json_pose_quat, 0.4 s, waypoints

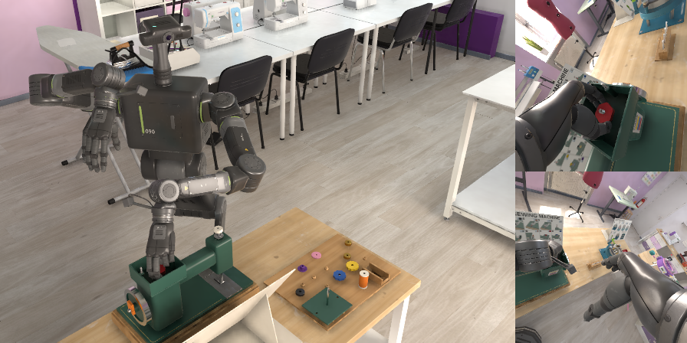R 505 9 536, 0 0 -100, 100 0 0, 96, tips 15 -12 123, 21 106 124, 4 106 125, -13 107 122, -28 104 102. L 627 161 254, 0 0 -100, -99 -12 0, 37, tips 15 -21 124, 24 -73 126, 6 -72 125, -10 -42 56, -22 -42 51. Base. Camera 1712 638 1280, -84 -15 -52, -17 99 -1
{"right": {"position": [0.505, 0.009, 0.536], "rotation": [0.002, -0.707, -0.707, 0.000], "gripper": 0.096, "thumb": [0.015, -0.012, 0.123], "index": [0.021, 0.106, 0.124], "middle": [0.004, 0.106, 0.125], "ring": [-0.013, 0.107, 0.122], "little": [-0.028, 0.104, 0.102]}, "left": {"position": [0.627, 0.161, 0.254], "rotation": [0.000, 0.748, -0.664, 0.001], "gripper": 0.037, "thumb": [0.015, -0.021, 0.124], "index": [0.024, -0.073, 0.126], "middle": [0.006, -0.072, 0.125], "ring": [-0.010, -0.042, 0.056], "little": [-0.022, -0.042, 0.051]}, "base": [0.000, 0.000, 0.000]}

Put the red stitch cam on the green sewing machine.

{"right": {"rotation": [0.000, -0.707, -0.707, 0.001]}, "left": {"position": [0.627, 0.162, 0.242], "rotation": [-0.001, 0.747, -0.665, 0.000], "gripper": 0.022, "thumb": [0.017, -0.036, 0.121], "index": [0.023, -0.065, 0.123], "middle": [0.006, -0.066, 0.123]}}
